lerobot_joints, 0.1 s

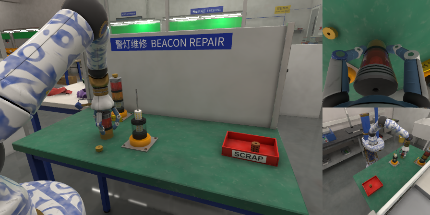R joints 2 49 43 88 -38 58 25, 527 233 40, 0 0 -100, 89 45 -1, 51, tips 0 -33 146, 30 17 146, -29 17 146. Torso joints 478. Base. Camera 18 -374 389, 80 51 -33, 53 -85 -3
{"j1.pos": 1.5, "j2.pos": 49.3, "j3.pos": 43.3, "j4.pos": 87.9, "j5.pos": -37.6, "j6.pos": 58.5, "j7.pos": 25.4, "grip.pos": 36, "thumb_x.pos": 0.0, "thumb_y.pos": -33.3, "thumb_z.pos": 146.2, "index_x.pos": 29.6, "index_y.pos": 17.3, "index_z.pos": 146.1, "middle_x.pos": -28.9, "middle_y.pos": 16.6, "middle_z.pos": 146.2, "t1.pos": 477.9, "forward.pos": 0.0, "left.pos": 0.0, "turn_left.pos": 0.0}

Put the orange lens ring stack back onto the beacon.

{"j1.pos": 2.8, "j2.pos": 48.0, "j3.pos": 45.5, "j4.pos": 87.3, "j5.pos": -37.3, "j6.pos": 61.0, "j7.pos": 25.1, "grip.pos": 26, "thumb_x.pos": 0.0, "thumb_y.pos": -24.0, "thumb_z.pos": 143.6, "index_x.pos": 16.6, "index_y.pos": 9.9, "index_z.pos": 141.8, "middle_x.pos": -15.9, "middle_y.pos": 9.3, "middle_z.pos": 141.7, "t1.pos": 477.8, "forward.pos": -0.1, "left.pos": 0.1, "turn_left.pos": 0.0}
